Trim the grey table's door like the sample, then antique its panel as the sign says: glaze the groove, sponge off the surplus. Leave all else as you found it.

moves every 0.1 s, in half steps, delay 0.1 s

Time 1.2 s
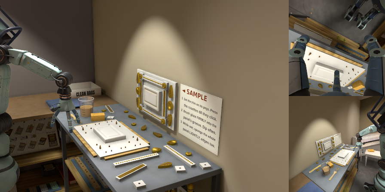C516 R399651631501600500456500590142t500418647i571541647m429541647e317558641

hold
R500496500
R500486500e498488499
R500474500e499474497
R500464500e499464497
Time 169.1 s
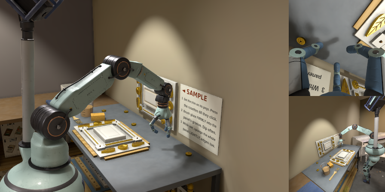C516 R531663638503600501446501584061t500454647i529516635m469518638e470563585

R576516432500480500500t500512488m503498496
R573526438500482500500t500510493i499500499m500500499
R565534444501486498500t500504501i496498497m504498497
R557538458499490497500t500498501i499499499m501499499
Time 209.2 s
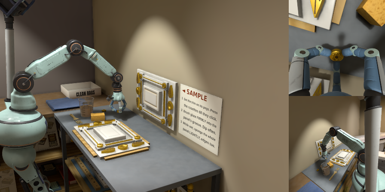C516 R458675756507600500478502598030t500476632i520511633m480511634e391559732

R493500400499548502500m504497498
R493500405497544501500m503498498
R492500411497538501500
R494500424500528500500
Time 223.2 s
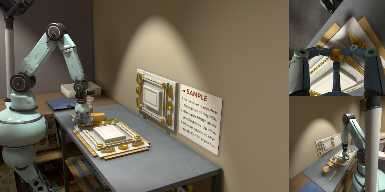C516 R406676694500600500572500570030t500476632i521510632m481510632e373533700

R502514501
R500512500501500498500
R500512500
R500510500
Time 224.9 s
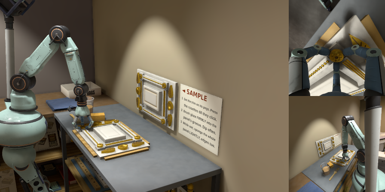C516 R407680694500600500572500570038t500472632i524512632m477512632e378536699

Ri501501500
R500494500i500501500
R500486500
R500482500t500501500i500501500
R500484500t500507500i495498500m505498500
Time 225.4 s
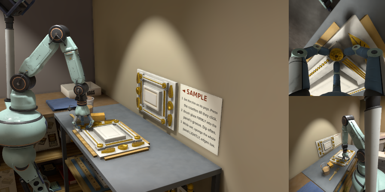C516 R407679694501600500572499570040t500471632i524513632m476514632e376535699

R500488500t500513500i490495500m510495500
R500492500i490494500m510494500
Rt500501500i498499500m502499500
Rt500499499i497498498m503498498
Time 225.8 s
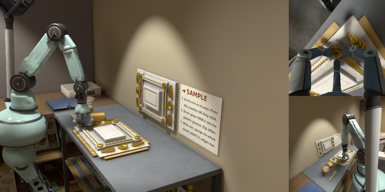C516 R407676694501600500572500570022t500482632i517510633m483510633e374533700

Rt500501500i497498500m503498500
hold
R500502500t500504501
R500504500t500501499i498499499m502499499
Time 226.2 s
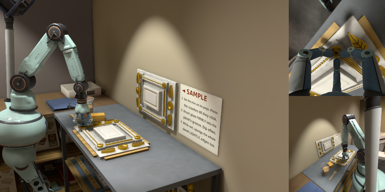C516 R407676694501600500572500570016t500483632i514508632m486508632e374533700

R500504500t500503498i495497497m505498497
R500506500t500501499i499499499m501499499
R500506500t500502499i497498498m503498498
R500506500t500500502i502501502m498501502
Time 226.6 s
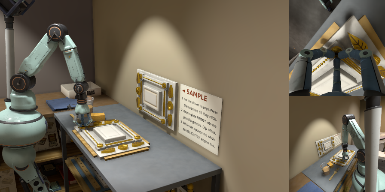C516 R407677694500600500572500570009t500486631i510506631m490506631e375534700

R500508500
R500510500
R500512500i502502502
R500512500i503502502m497501502
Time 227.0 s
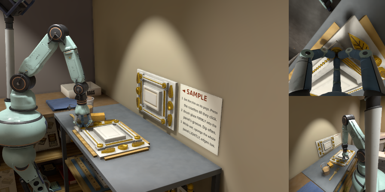C516 R407678694501600500572500570009t500487631i510506631m490506631e376534699

R500514500
Rt500498503i503502503m497501503
Ri504502503m496501503
R502512501i504502504m496501504
R502510501t500497504m496502504
R502500501i505502504m495502504
R502488501i505502504m495502504
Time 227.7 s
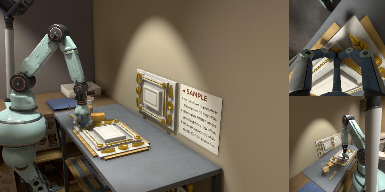C516 R407678694501600500572500570010t500487632i511507631m489507631e376535699

R500466500t500497503i504502503m496501503
R500442500t500499500i499500500m500499500
R500422504t500501498i498499498m502499498
R500412512t500496498i502501498m498502498
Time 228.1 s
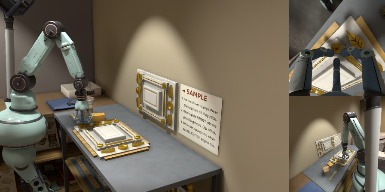C516 R407669694501600500572499570017t500484634i515508635m485508635e369530700

R501412528t500485499i513508498m487508498
R500422546t500481506i524514513m477514513
R501438569499498502500t500470513i529517514m471517514
R500458587t500474512i522513510m478513510
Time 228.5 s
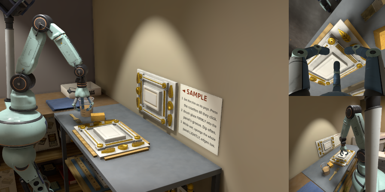C516 R407650702501600500572499570052t500468637i530518641m470517641e353521703

R500476598i513507503m487508503
R501490606
R499500609m498501500
R500502607t500498500
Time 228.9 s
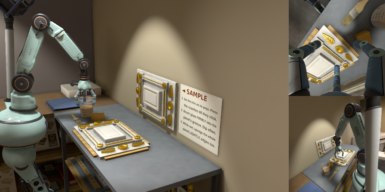C516 R407646724500600499571501570093t500446647i548527647m452528647e349520709

R498502606t500499500
R499502605
R500502603503498499500
R501502597
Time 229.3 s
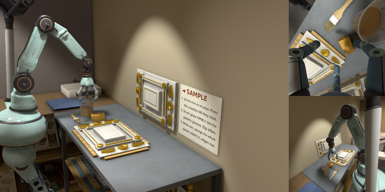C516 R406646747500600499571500570094t500445647i548527647m452528647e351522717

R501502581
R501502564
R499502543
R500500530
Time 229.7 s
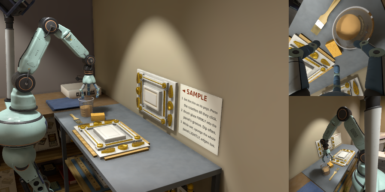C516 R406646763500600500571500571094t500445647i548527647m452528647e354525725

R501500514
hold
R500500500
hold
B499500500
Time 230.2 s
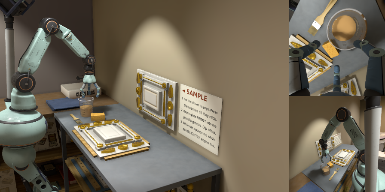C516 R406646766500600500571500571094t500445647i548527647m452528647e354526727

B491497500
B477493500
B462488500
B454486500
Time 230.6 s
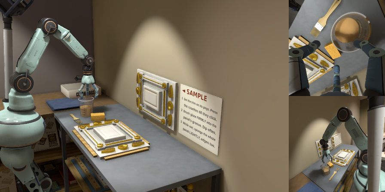C516 R402646762500600500571500571094t500445647i548527647m452528647e351526724

B452485500
B460487500
B472491500
B488497500
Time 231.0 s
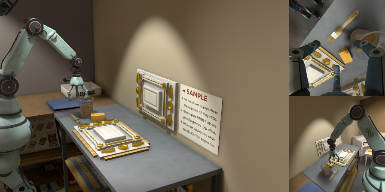C516 R387645747501600501571499571094t500445647i548527647m452528647e337526709

hold
hold
hold
hold
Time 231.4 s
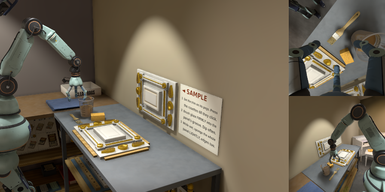C516 R387646747500600500571500571094t500445647i548527647m452528647e335526707

hold
hold
hold
hold
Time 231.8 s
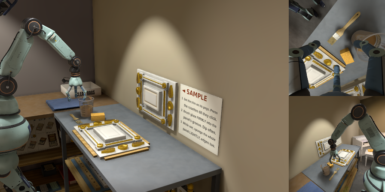C516 R387646746500600500571500571094t500445647i548527647m452528647e335526707

hold
R496510498
R493520496
R489532494
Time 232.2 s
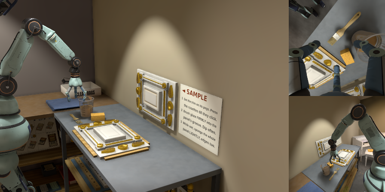C516 R386647746500600500571500571094t500445647i548527647m452528647e335526707

R486546492
R481560489
R477570487
R477570487
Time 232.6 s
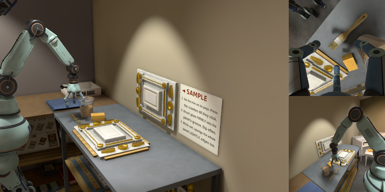C516 R383659744500600500571500571094t500445647i548527647m452528647e338529710

R482564490
R493554496
R507544504
R521530512
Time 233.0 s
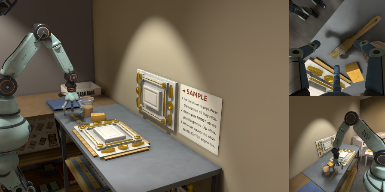C516 R380672743500600500571500571094t500445647i548527647m452528647e344534714

R532520517
R528510515
R519506511
R511502506
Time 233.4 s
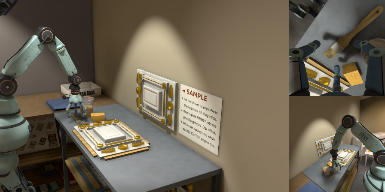C516 R386676746500600500571500571094t500445647i548527647m452528647e349539718

hold
R502500501
hold
R500502500
R498508504
R497518505
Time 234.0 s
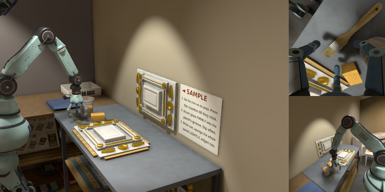C516 R387676746500600500571500571094t500445647i548527647m452528647e350540718

R497526505
R498530504
R496526500
R493516496
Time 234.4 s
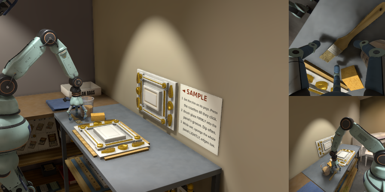C516 R386681747500600500571500571094t500445647i548527647m452528647e352543721

R488508489
R484502484
R481500480
R481500480
